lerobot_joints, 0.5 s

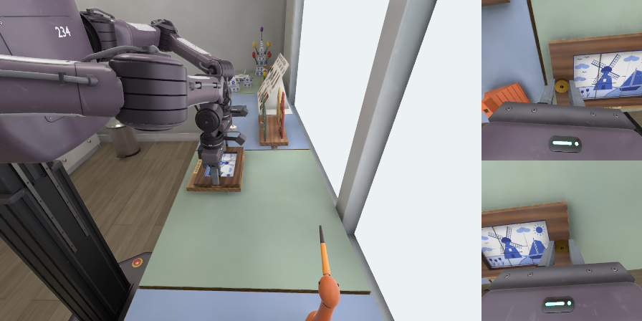R joints 81 -15 -104 73 -76 -5 1, 369 151 45, 0 0 -100, -4 -100 0, 27. L joints 80 78 -103 112 -69 -10 -68, 370 361 44, 0 -1 -100, -18 -98 1, 26. Torso joints 710. Base. Camera 494 -423 482, -6 84 -54, 100 5 -4
{"right_j1.pos": 81.0, "right_j2.pos": -15.0, "right_j3.pos": -104.5, "right_j4.pos": 72.9, "right_j5.pos": -75.6, "right_j6.pos": -4.8, "right_j7.pos": 0.8, "right_grip.pos": 25, "left_j1.pos": 79.7, "left_j2.pos": 78.0, "left_j3.pos": -103.0, "left_j4.pos": 112.4, "left_j5.pos": -69.1, "left_j6.pos": -10.5, "left_j7.pos": -67.9, "left_grip.pos": 24, "t1.pos": 709.8, "forward.pos": 0.0, "left.pos": 0.0, "turn_left.pos": 0.0}

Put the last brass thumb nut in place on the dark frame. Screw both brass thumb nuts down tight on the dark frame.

{"right_j1.pos": 79.9, "right_j2.pos": -14.9, "right_j3.pos": -103.3, "right_j4.pos": 72.3, "right_j5.pos": -76.8, "right_j6.pos": -6.2, "right_j7.pos": 55.2, "right_grip.pos": 14, "left_j1.pos": 80.5, "left_j2.pos": 77.8, "left_j3.pos": -103.9, "left_j4.pos": 112.4, "left_j5.pos": -69.1, "left_j6.pos": -10.7, "left_j7.pos": -75.3, "left_grip.pos": 16, "t1.pos": 710.0, "forward.pos": -0.2, "left.pos": 0.2, "turn_left.pos": 0.0}
